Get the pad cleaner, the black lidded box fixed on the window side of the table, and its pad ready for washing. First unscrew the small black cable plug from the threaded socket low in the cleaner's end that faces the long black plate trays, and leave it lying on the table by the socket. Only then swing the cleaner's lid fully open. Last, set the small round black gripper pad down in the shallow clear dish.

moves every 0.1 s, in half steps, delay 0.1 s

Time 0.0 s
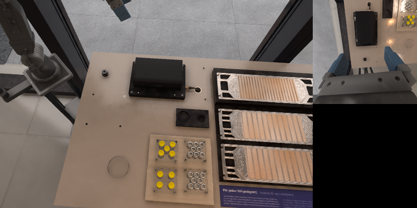C565 R474628402541590488506484401094

hold
R516516485508508501500
R540542463523520500500
R558562448533528499500
R564566446536530500500
R564566446536530500500
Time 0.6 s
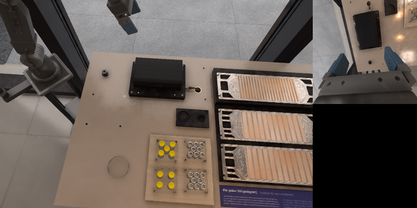C565 R483637394540592497491501400094

R563564447536530500500
R564564449537528501500
R565566450537528501500
R566566452537528501500
R568566453536526500500
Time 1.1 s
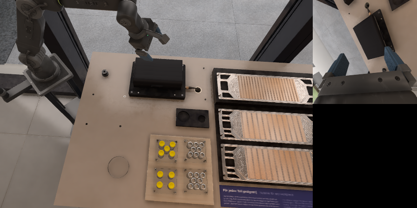C565 R500654380541590517465533412094

R569566455537524498500
R570566459539522497500
R571566461539522494500
R571568464538522493500
R572564468537520491500
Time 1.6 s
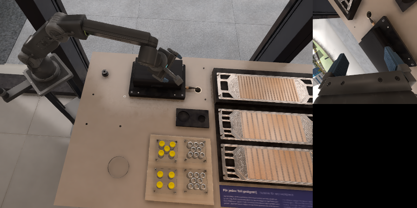C565 R518672369549579538450560438094

R570560475537518488500
R565556481534520485500
R561552487533520484500
R559546494533522484500
R554544497531524485500
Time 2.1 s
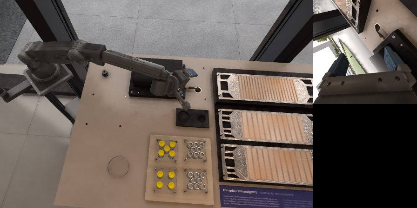C565 R535687364564558550450581470094

R547536504526520487500
R538528508517514489500
R526518510509508492500
R515512506505504496500
R507506502
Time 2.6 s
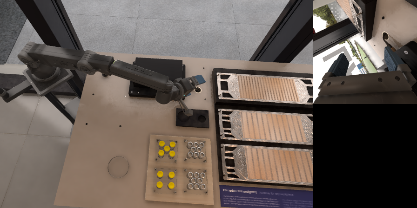C565 R545695365576543549455589492094

R503502500502502499500
hold
hold
hold
R505514519496492498500
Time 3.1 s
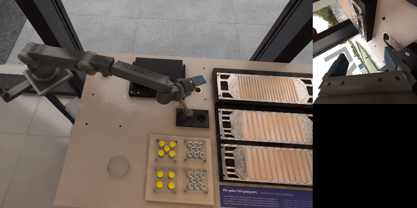C565 R546695365577542549456589493094

R513528538492486493500
R516538549491484492500
R514534546491484492500
R508526529
R503514513499496498500
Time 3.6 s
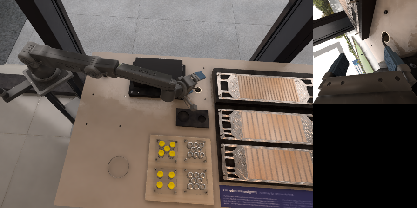C565 R549703374573541555462591482094

R500508503
R500510500
R501514502
R502514506
R502514506
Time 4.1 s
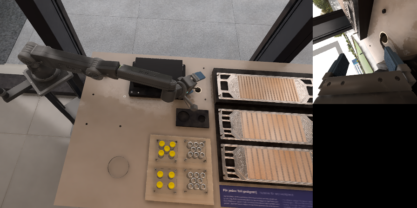C565 R549705375572541556462591482093

hold
hold
R501524502498500501500
R499534496497500500500
R498542488494500499500
R498548481491502502500
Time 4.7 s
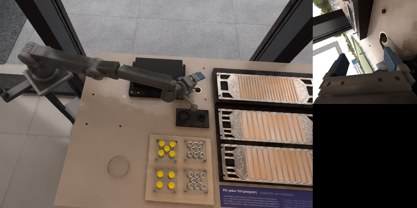C565 R549705375572541556463591481092

R497548477488502502500
R496548473487502503500
R496548470
hold
R498538481490500500500
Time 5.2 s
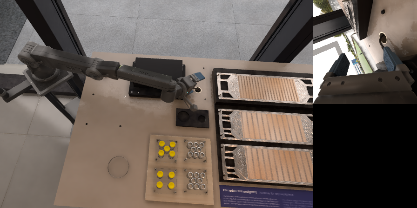C565 R549705375572541556462591481090

R500524500496500501500
R500522500
hold
R498524501
hold
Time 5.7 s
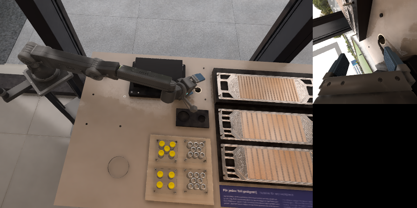C565 R549705373573543554462590480092

hold
hold
R500512497503500500500
R501502494504500499500
R501492492505502496500
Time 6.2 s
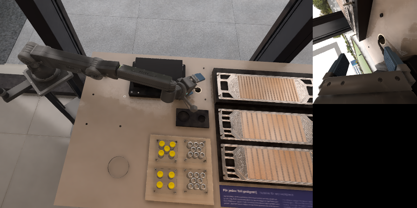C565 R549705373572543554462590480093

R502484490502506496500
R509478485504518499500
R515480480507530505500
R519484482506534511500
R520484489500534513500
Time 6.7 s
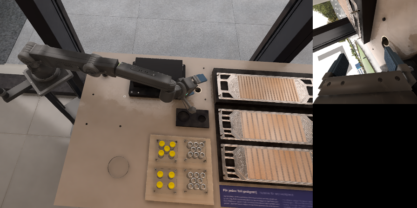C565 R550702370579540547460591489094

R519486498494534515500
R518488503490534516500
R518496513488534517500
R518500522487532518500
R515510531485532517500
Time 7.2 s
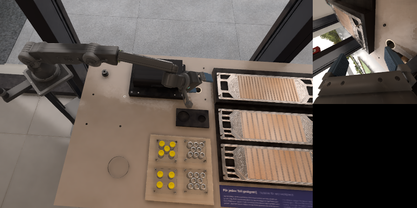C565 R555699370583553519446584499094

R512518537484530515500
R506528536488522514500
R501536527494512512500
R498530514499506508500
R501516507
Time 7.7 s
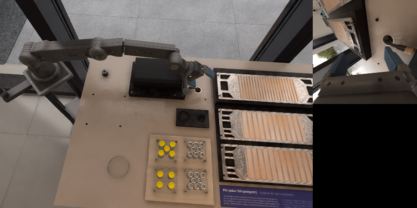C565 R557704378576565496435576503094

hold
hold
hold
R500512500
R500524500
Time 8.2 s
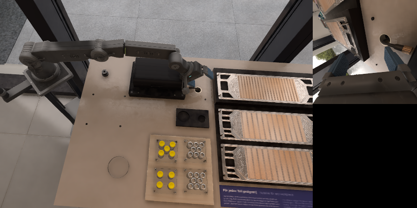C565 R558706379575566495434575504094

R500530497
R501538494500500503500
R500540487
R500538477
R499538470
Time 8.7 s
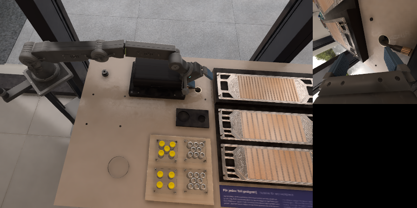C565 R557708379575566495434575504092

R498538466
R498538466497498500500
R498538466
R499538470
R498538478
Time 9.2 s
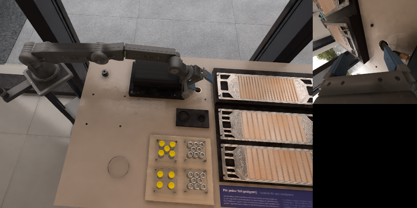C565 R557708374575566496434575505092

R498536481
R499532483496500501500
R499520486
R499506493
R499496498
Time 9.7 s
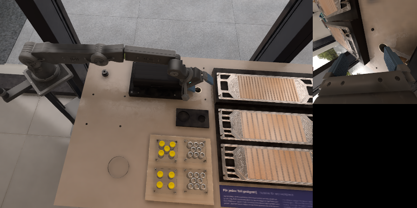C565 R557707373576565497435576505093

R499490508496500501500
R503490526
R505496537
R504502530
R501500517
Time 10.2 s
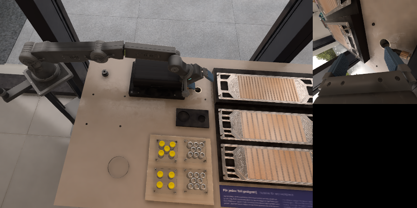C565 R557706377575566496434575504094

hold
R500500503
hold
hold
hold
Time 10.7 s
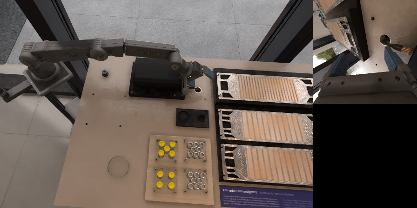C565 R557706379575566496434575504094

R502512499
R502524499500500503500
R500530497
R499538496
R500538487
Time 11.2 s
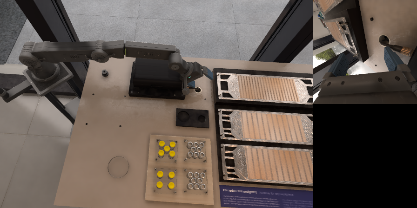C565 R558708379575566495434575503093

R500538477
R499538470500500500500
R498538466
R498538466
R499538467
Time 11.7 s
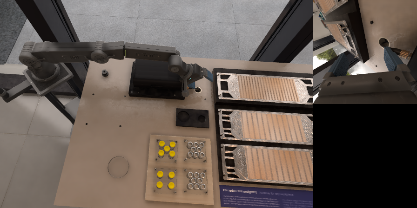C565 R557707376575566496434575505092

R499538473
R499538480497500500500
R499536480
R499532483
R500520487
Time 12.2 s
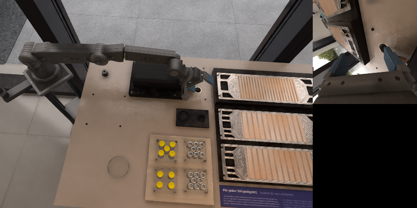C565 R557707373576565497435576505092

R499506493
R500496500
R499490508
R503490526
R505496537
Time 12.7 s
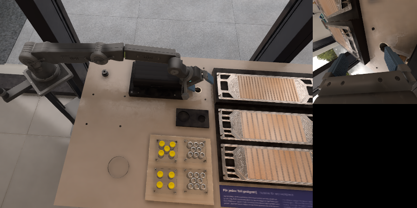C565 R557706374575566495434575504094

R502502532
R501500517
hold
hold
hold
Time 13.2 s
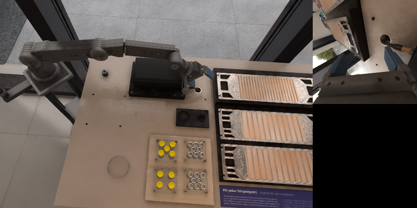C565 R558706379575566495435576504094

R502512499
R502524499501500502500
R500532497
R499538496
R500540487
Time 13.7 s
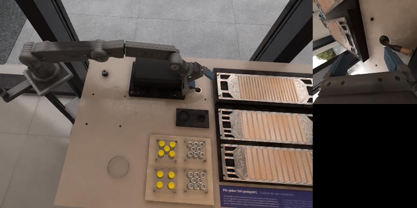C565 R558707379575566495434575504093

R499538480
R499538473
R498538466
R498540466
R498540466496500501500
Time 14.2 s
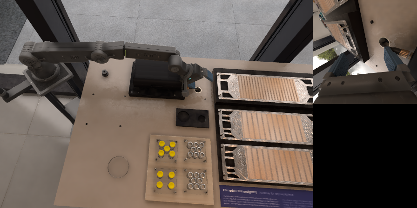C565 R557708377575566496435575506092

hold
hold
hold
hold
R500532490
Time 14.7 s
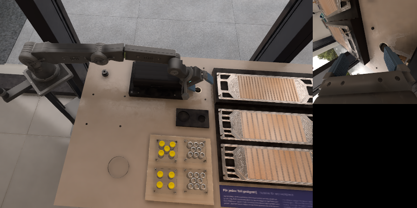C565 R557708373576565496435576505092

R499528486
R498524481497500500500
R498522478
R501516479
R499516480
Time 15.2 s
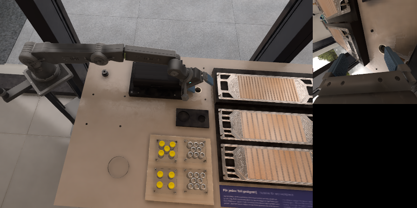C565 R557708372575566495434575506094

R500508487
R501498492499494496500
R500474497501490492500
R500452500504484486500
R499448498509476482500
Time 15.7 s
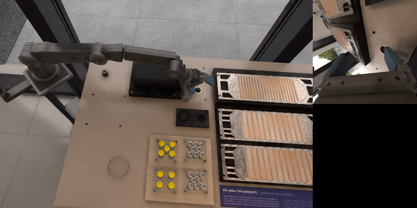C565 R557705370577564498436577504094

R492470493513470482500
R488486492515468483500
R485494494513466482500
R483506498511464481500
R483512501506464482500
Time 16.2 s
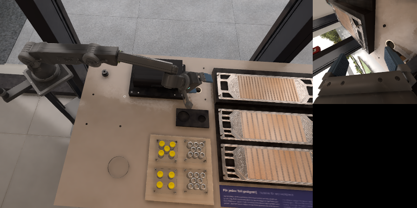C565 R554699369583549526450586498094

R483516508499464486500
R487516516490466488500
R492520525482468491500
R496520527479472494500
R499518521486484498500
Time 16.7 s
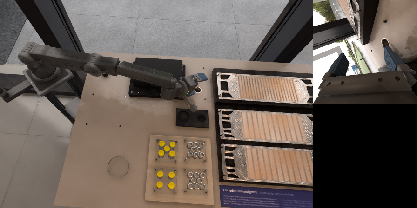C565 R551703372577543548463590478094

R503514513498498501500
R507508502508510504500
R509504492512516506500
R511506494511516504500
R512504496507512499500
